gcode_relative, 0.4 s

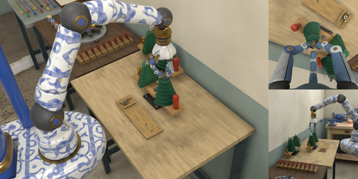R 523 181 193, 0 0 -100, -27 96 0, 22, tips 0 -19 147, 17 9 147, -16 9 146. Base. Camera 257 -822 1040, 10 74 -67, 97 -21 -10

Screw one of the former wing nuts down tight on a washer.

G91 G1 X1.5 Y-6.8 Z-0.1 A0.5 B0.2 C-48.5 S21.2
M100 (index) -0.5 1.3 -0.5
